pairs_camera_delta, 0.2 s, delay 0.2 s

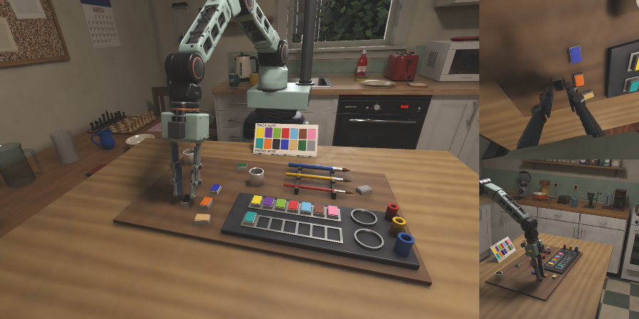R -132 70 604, -4 98 21, 96 10 -27, 31. Base. Camera 383, -4 -89 -45

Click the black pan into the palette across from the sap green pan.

position x=+1 y=+12 z=+6 | base forward=+0 left=+0 turn_left=+0.0
